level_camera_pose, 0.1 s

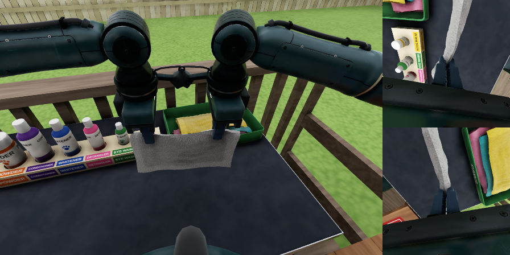R 59 290 306, -1 100 10, -9 -10 99, 4. L -93 290 293, -2 100 9, 10 9 -99, 4. Base. Head 0 42. Camera 486, 0 67 74, 100 0 0
R515573327499600510491490599004 L477572323498600509510509401004 B500500500 E500500

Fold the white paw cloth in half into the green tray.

R521572330498599512489488599004 L484572326498599511511511401004 E499501
